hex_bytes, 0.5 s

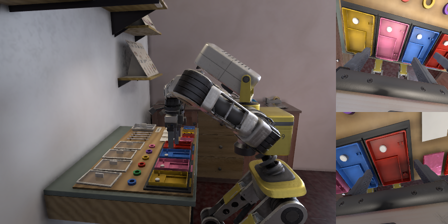R 43 407 1084, 0 100 0, 15 0 99, 100. L 14 337 871, 0 100 1, 15 -1 99, 100. Base. Camera 479, 0 24 97, 100 2 0

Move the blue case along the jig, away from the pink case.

8027F39667F5819801181800800800800800800174800800800
